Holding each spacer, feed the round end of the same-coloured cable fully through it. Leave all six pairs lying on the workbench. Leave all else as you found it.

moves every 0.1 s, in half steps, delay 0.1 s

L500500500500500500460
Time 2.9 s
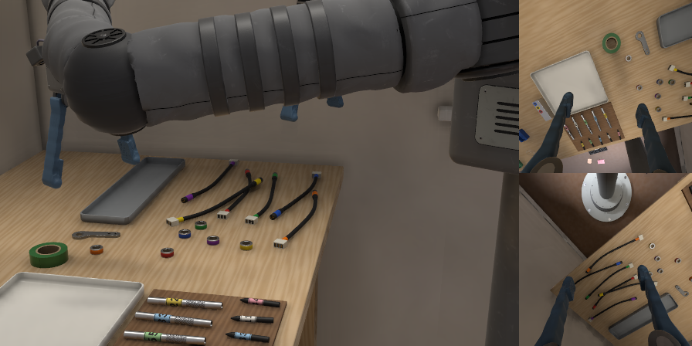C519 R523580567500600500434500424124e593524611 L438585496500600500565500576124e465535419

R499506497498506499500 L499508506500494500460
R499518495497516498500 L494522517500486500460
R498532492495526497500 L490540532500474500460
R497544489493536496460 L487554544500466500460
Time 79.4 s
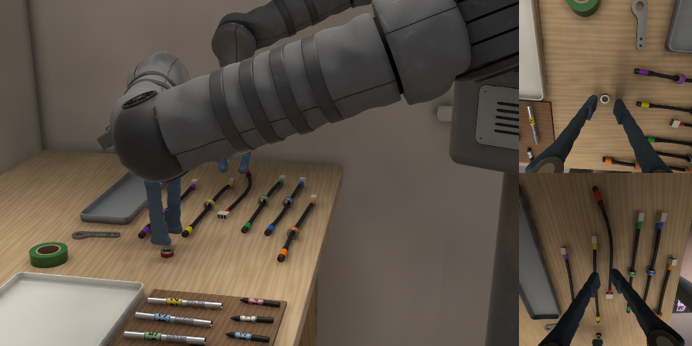C519 R485614588496600496600504494022e565518594 L460621523500600500527500596034e471555440

R502500501503380507500
R500500500505366508500
R500500500506360509500
R500500500506358509500
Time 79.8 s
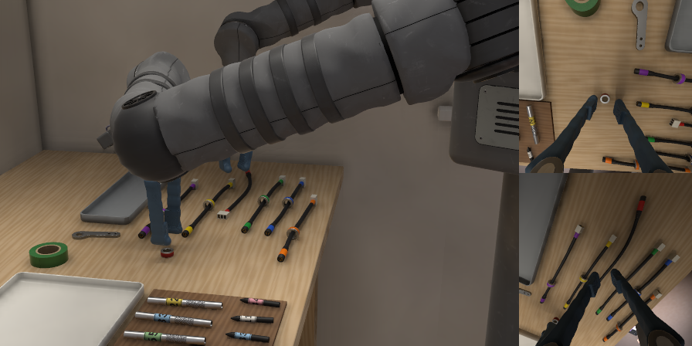C519 R486614588495600494583507555022e566518595 L460621523500600500527500596034e471555440

R500500500506356509500
R500500500506356509500
R500500500506356509500
R500500500506358509500
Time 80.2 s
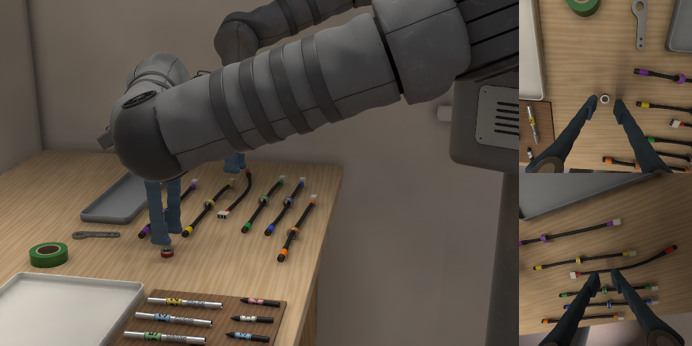C519 R486614588496600494519507598022e566518595 L460621523500600500527500596034e471555440

R500500500506358509500
R500500500506358509500
R500500500506358509500
R500500500506370509500
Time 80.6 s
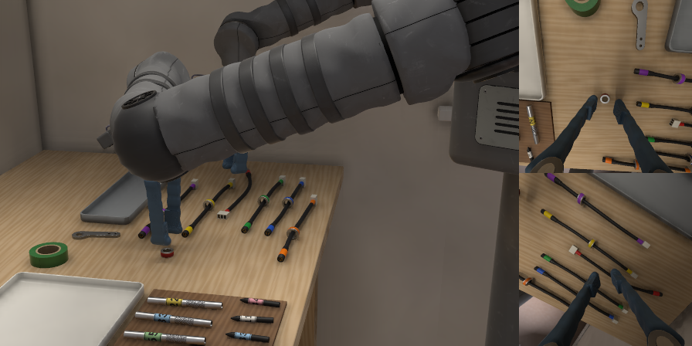C519 R486614588496600494444502583022e566518595 L460621523500600500527500596034e471555440

R502502501505386508500
R505506503498420508500
R509514505487452506500
R513520510480474506500
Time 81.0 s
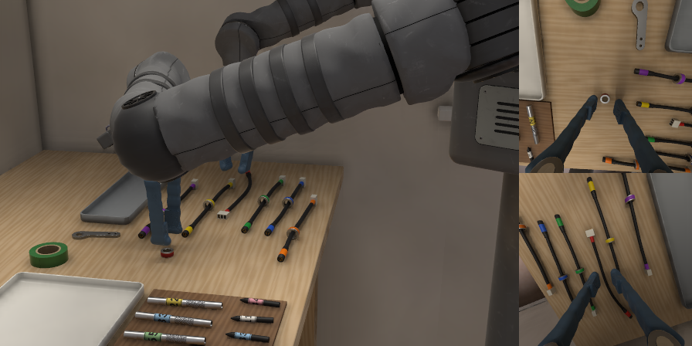C519 R486614588495600493407498538022e567518595 L460621523500600500527500596034e471555440

R516524512475484506500
R515522509475488506500
R512518507479492504500
R508520507
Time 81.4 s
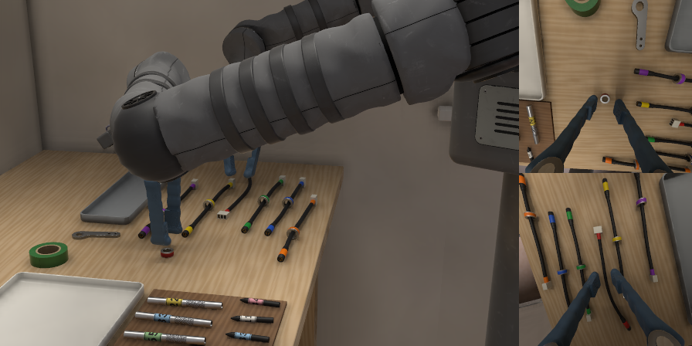C519 R488618590493598479404499528022e570524598 L460621523500600500527500596034e471555440

R505522503
R503520502497500501500
hold
hold
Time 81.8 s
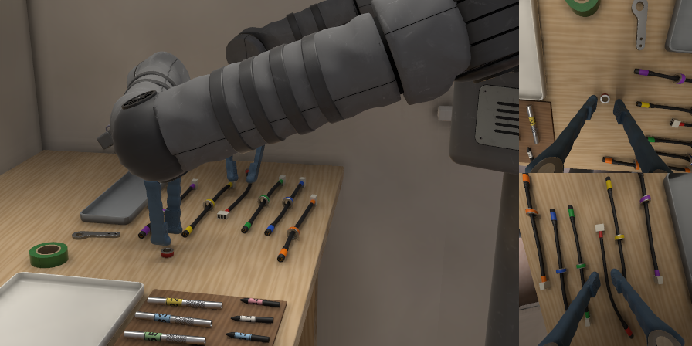C519 R489621591493597475404500527022e571527599 L460622523500600500527500596034e471555440

hold
hold
R499518497 L500518500
R499534495 L498536499
R497548493500502500500 L498548499
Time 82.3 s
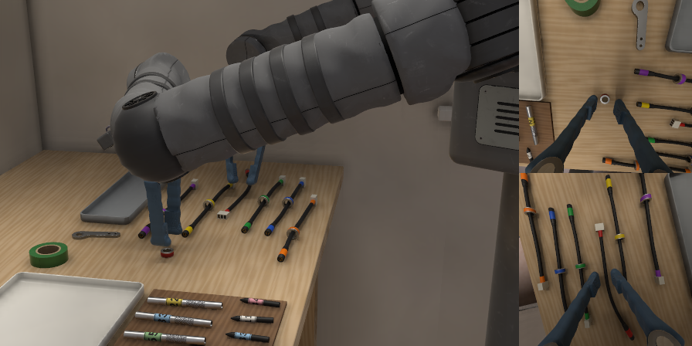C519 R489622591493597475404500527022e571528599 L460623523500600500527500596034e471555440

R498546496 L500546500
R498534496 L500534500
R498520499500500500478 L500518500500500500466
L500510500
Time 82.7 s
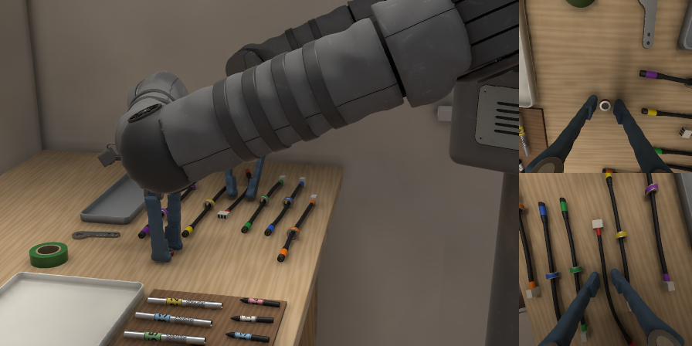C519 R489629590493597475404500528022e570533597 L459629523500600500527500596034e473558441

R500508500
hold
R500506500
hold
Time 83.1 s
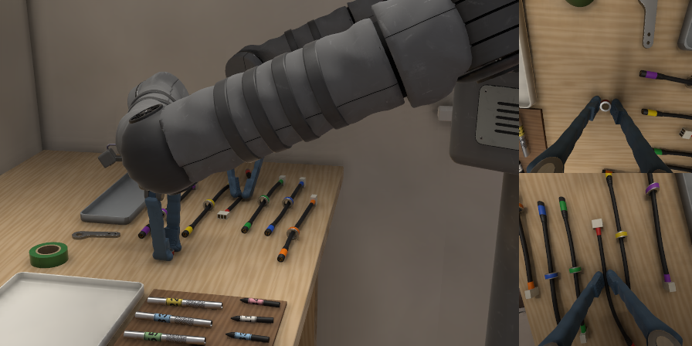C519 R489629590493597475404500528006e570533597 L459629523500600500527500596021e473559441

hold
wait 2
R500480500 L500480500504500498500
R500450500 L503452502509500496500
R498414499497504501500 L506422509522500495500
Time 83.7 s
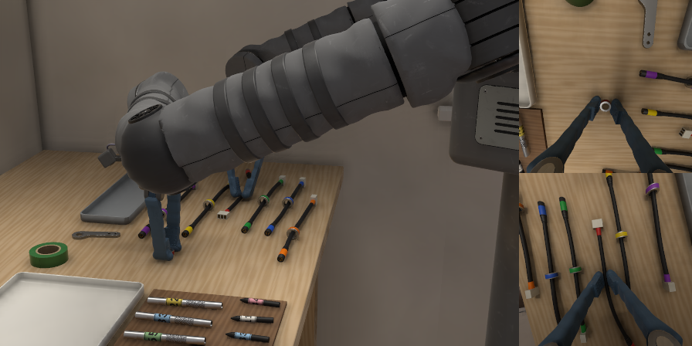C519 R489628590493597475404500528006e570533597 L459629523500600501527499596021e473559440

R498390496494508499500 L511410516534500490500
R495386492484518495500 L512414519542500488500
R493394489476524493500 L513422522546500486500e502510427
R491408488474528493500 L513432522546500486500
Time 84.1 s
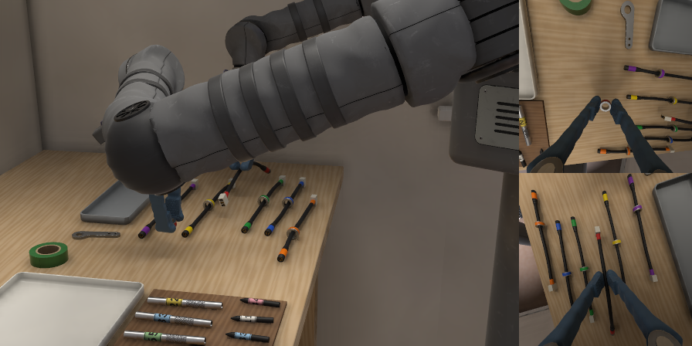C519 R488612589492595471406502533006e572525600 L461615525505598518526481595021e471556432

R490424489475530492500 L513438522548500487500
R494448491480546483500e498478499 L513440522548500487500
R496472495485566475500 L513440522549500485500
R499490497488588462500 L511440521549500485500
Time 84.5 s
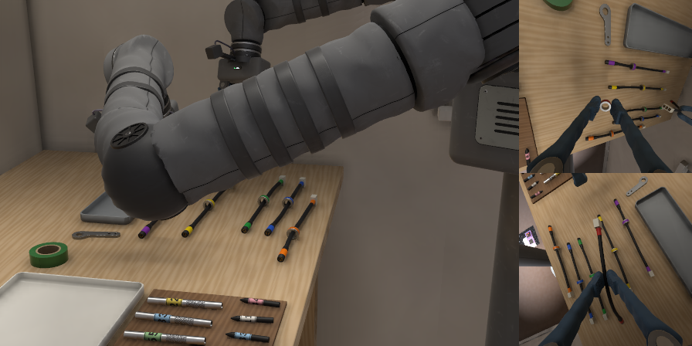C519 R487600588491592461415513551006e573521600 L463605529512590543524456586021e472559421

R498496499487606455500 L512440519549500485500
R500498500489616449500 L512440519549500488500
R500500500488622446500 L512440519549500488500
R500500500488624446500 L512440519548500487500
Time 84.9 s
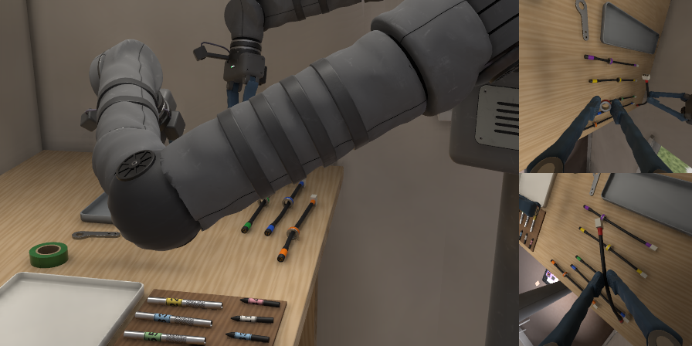C519 R487600587490591460462534586006e573519600 L465596532518574565520433571021e475563412

R500500500488624446500 L512440519548500487500
R500500500487624445500 L512440519548500487500
R500500500487624445500 L512440519548500487500
R500500500487624445500 L510440518548500487500
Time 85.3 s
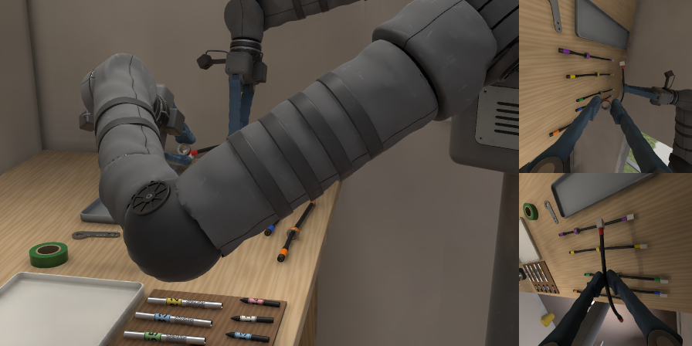C519 R487600587491591460535541585006e572518600 L467586535523554581515416552021e480568406

R500500500488624446500e496484495 L510442518548500487500
R499500502488624446500 L508450514541498487500
R500498500488624446500 L505462510531498491500
R500500500488614451500 L505476508520498494500
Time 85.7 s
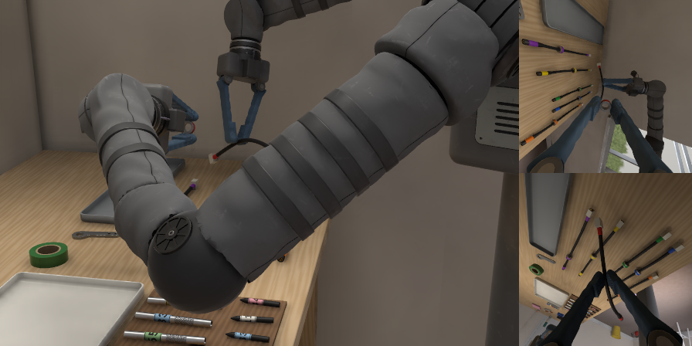C519 R487600587490591460589526538006e572516599 L469577538526531592508405530021e485576404

R498498499489600456500 L505488508
R489486491485574470500 L503496507505500499500
R479472480484550481500 L501500505
R474466477482532491500
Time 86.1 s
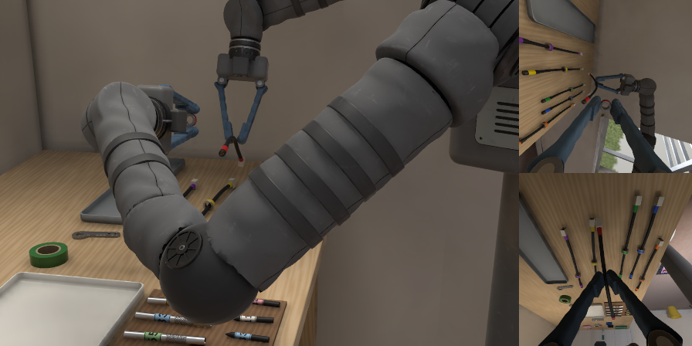C519 R486599587490591459599505486006e571514598 L470575539526524593506403523021e488579405

R473466475483522497500
R481476477
R486484480 L502500501
R493492484
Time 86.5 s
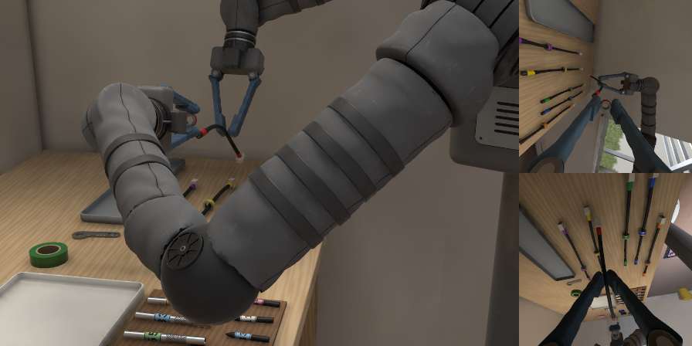C519 R482594583487587453597501474006e570514597 L470575539526524594506403523021e488579405

R496496488498502499500
hold
R499498497
hold
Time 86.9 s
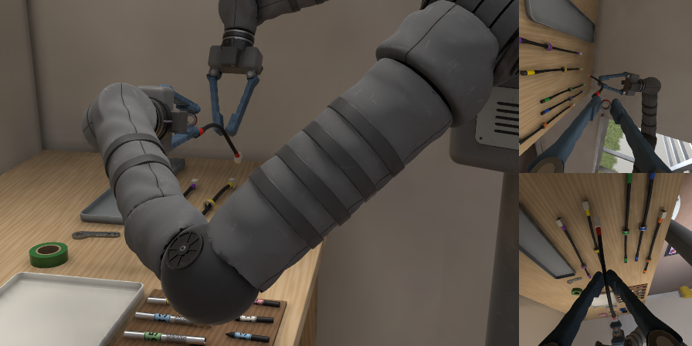C519 R481593581486587453596500473006e569514597 L470575539526524594506403523021e488579405

hold
hold
hold
R496498495493498503500
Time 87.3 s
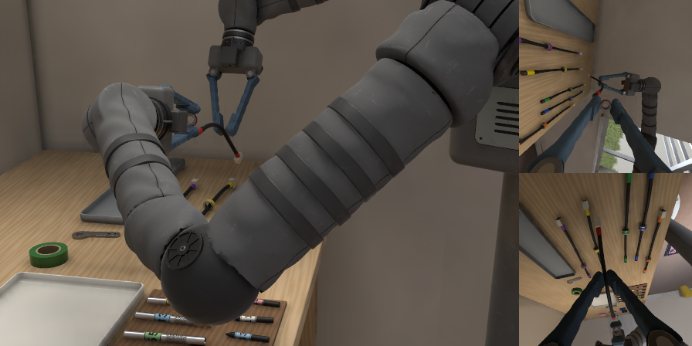C519 R481593581487587452596500473006e569514597 L470575539526524594506403523021e488579405

R492494493485494505500
R490492489481494507500
R488492488481494507500
R492496490486496503500
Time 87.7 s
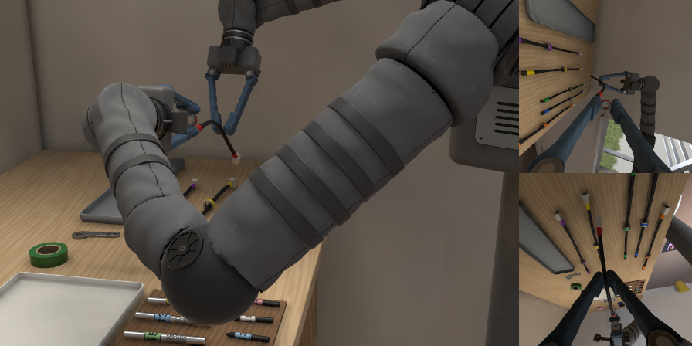C519 R480592580486583446597501475006e569516597 L470575539526524594506403523021e488579405

R495496492
hold
R499500497
hold
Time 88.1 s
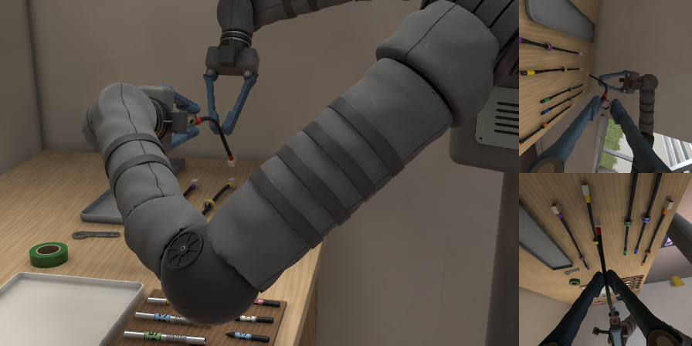C519 R480592579486580442597501476006e567519596 L470575539526524594506403523021e488579405

hold
hold
hold
R500494493
R499490483
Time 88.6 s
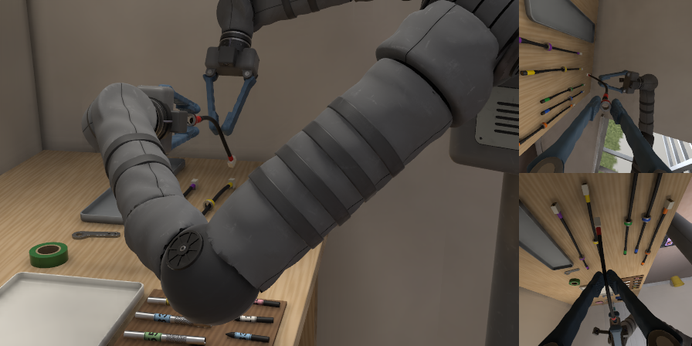C519 R479592579486580442597500476006e567519596 L470575539526524594506403523021e488579405

R498490480
R499494483
R498496487
R497496489
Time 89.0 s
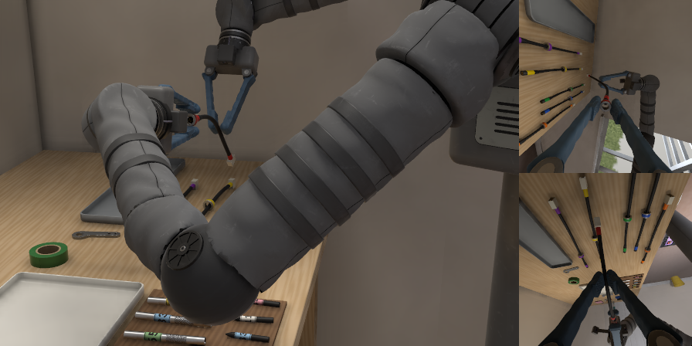C519 R479591576486580442597500476006e568518596 L470575539526524594506403523021e488579405

R496496488
R496496488
hold
hold
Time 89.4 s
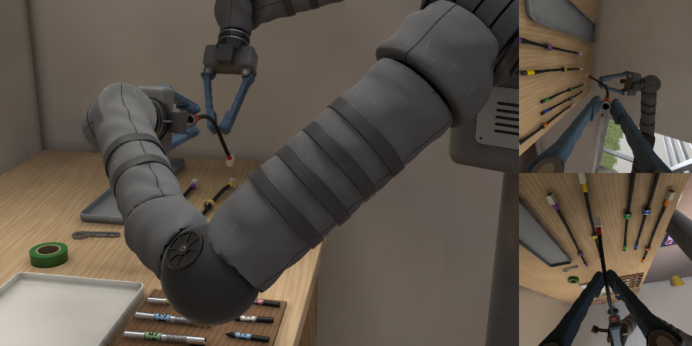C519 R479590574486580442597500476006e568517596 L470575539526524594506403523021e488579405

hold
R501500498
hold
hold
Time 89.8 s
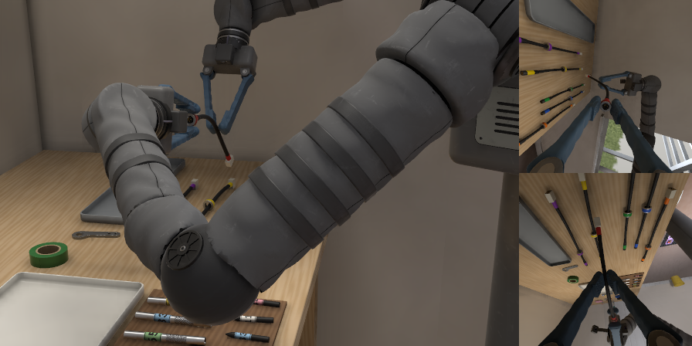C519 R479590574486580442597500476006e567517596 L470575539526524594506403523021e488579405

hold
R497496486
R494492471
R490488454
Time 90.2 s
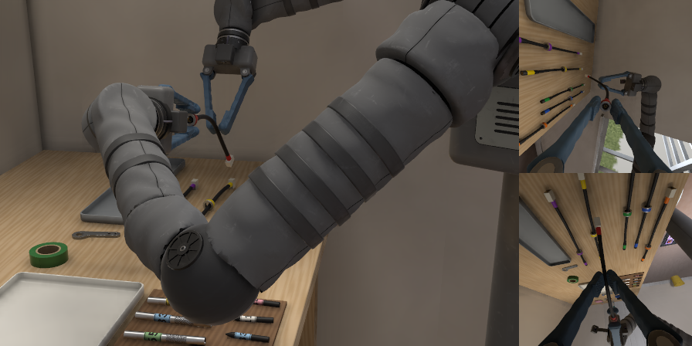C519 R479590573486580442597500476006e568517596 L470575539526524594506403523021e488579405

R487484445
R486482438
R484482434
R484480430
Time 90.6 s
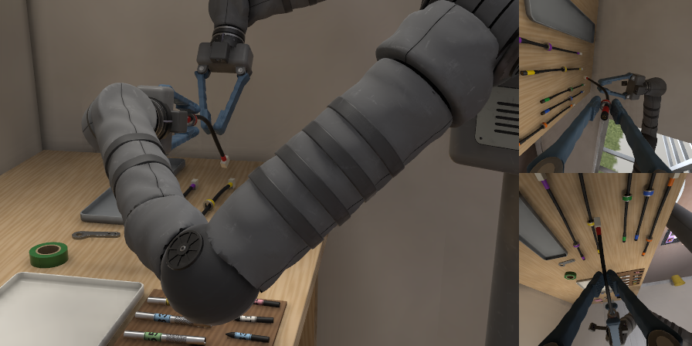C519 R476587564486581442597500476006e567515595 L470575539526524594506403523021e488579405

R484478430 L500500500500500500537
R486478438e488478486 L499500502
R491482450
R494490468
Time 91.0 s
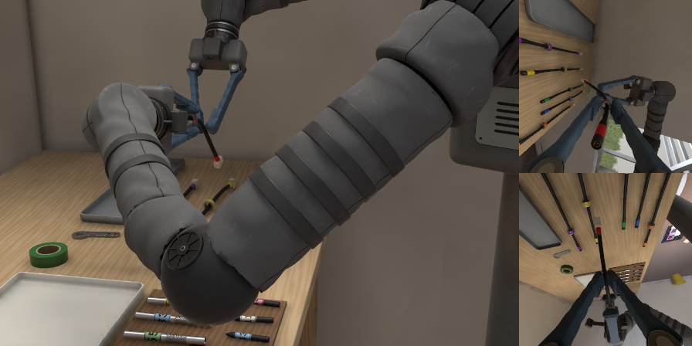C519 R474584554486580442597500476006e565512593 L470575539526524594506403523026e488579405

hold
hold
hold
hold
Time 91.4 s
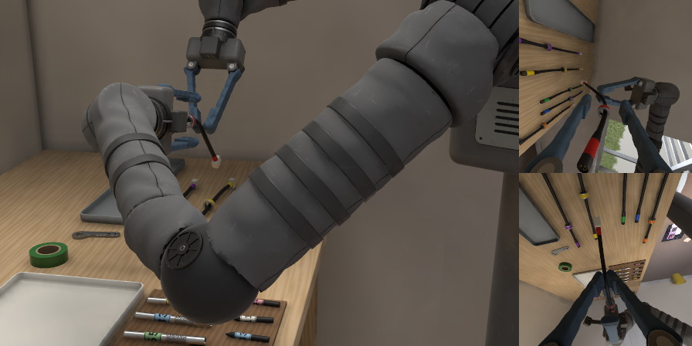C519 R473583551486580442597500476006e564511592 L470575539526524594506403523058e488579405

hold
hold
hold
hold
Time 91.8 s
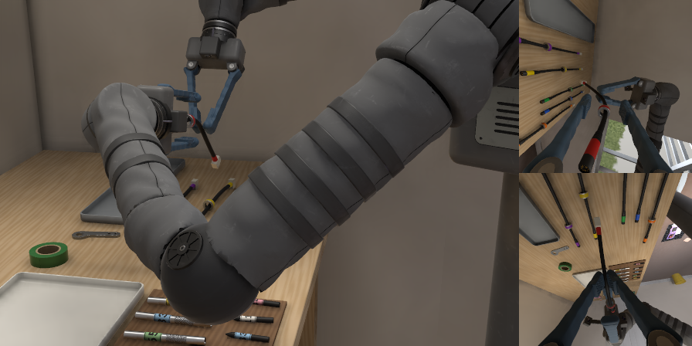C519 R473583551486580442597500476006e564511592 L470575539526524594506403523058e488579405

R503504518 L494494475
R509508538 L489488449
R516516563 L482480421
R519526572 L479478408
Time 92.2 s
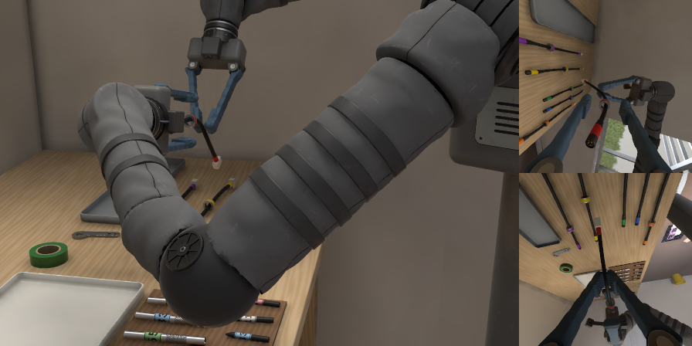C519 R474584554486580442597501476006e564511593 L469574535526524594506403523058e488578403

R523556554 L470478395
R527588521503502499500 L462478388
R522618499505504499500 L462482397e515470432
R514630492508506498500 L466486414
